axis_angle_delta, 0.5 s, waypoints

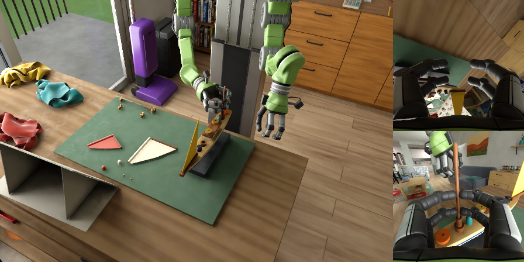R 364 120 182, 51 86 0, 86 -51 -1, 2, tips 18 -10 130, 18 8 130, -18 8 130, -18 -9 130. L 460 311 200, 43 0 -90, 78 50 37, 37, tips 19 27 131, 18 -26 131, -18 -26 131, -18 26 131. Base. Camera 1239 441 935, -65 -32 -69, -46 89 1

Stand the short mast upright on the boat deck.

right position: 0.0 0.0 0.0; rotation: -0.77 0.58 -0.26 0.1; gripper: 0.5; thumb: 0.0 -0.2 0.0; index: 0.0 0.1 0.0; middle: 0.0 0.1 0.0; ring: 0.0 -0.1 0.0
left position: 0.0 0.0 0.0; gripper: 3.7; thumb: 0.0 0.0 0.0; index: 0.0 0.0 0.0; middle: 0.0 0.1 -0.1; ring: 0.0 0.0 0.0
base: 0.0 0.0 0.0
